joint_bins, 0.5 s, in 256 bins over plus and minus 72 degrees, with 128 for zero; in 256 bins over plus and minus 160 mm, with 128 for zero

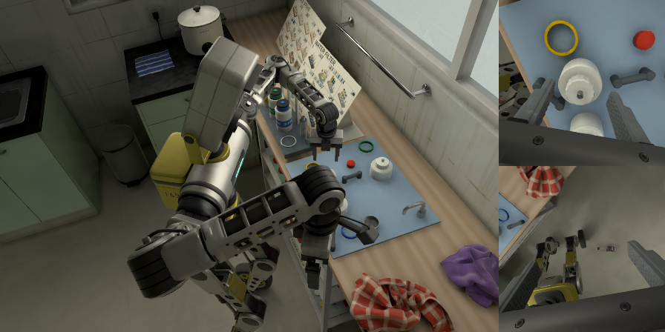R joints -16 138 44 92 -42 102 -146, 368 -270 479, 0 0 -100, 0 -100 0, 110. L joints 52 83 -62 129 -100 85 141, 314 322 130, 0 0 -100, 100 8 0, 66. Torso joints 446. Base. Camera 412 -639 1158, -26 63 -74, 96 26 -12

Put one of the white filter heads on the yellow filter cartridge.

128 128 128 128 128 128 128 255 128 119 128 128 124 132 141 154 128 128 128 128
